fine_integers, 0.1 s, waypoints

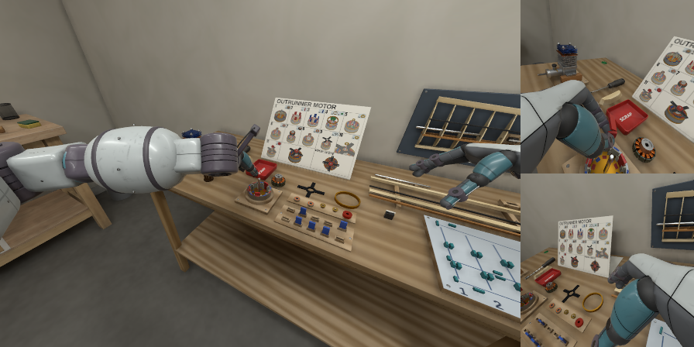R 773 -145 177, -18 65 -74, 97 25 -1, 119, tips 21 -14 152, 30 130 154, 6 130 155. L 725 331 96, 59 -29 -75, -42 -91 2, 0, tips 21 -49 152, 25 -69 154, 9 -55 79. Base. Head 29 32. Camera 253 43 437, 74 40 -54, 48 -88 0
77299,-14547,17737,-15215,-19662,-5796,11900,2131,-1362,15190,2993,12963,15359,576,13028,15450,72529,33077,9614,27302,-5897,10202,0,2111,-4902,15204,2461,-6911,15373,886,-5530,7900,0,0,0,4975,5667

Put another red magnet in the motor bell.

77307,-14641,17716,-15326,-19725,-5786,11900,2125,-1353,15192,2996,12955,15362,572,13023,15453,72553,33207,7971,27328,-5898,10231,35,2331,-5858,14870,2636,-6007,15026,884,-5528,7885,42,31,2,4815,5672
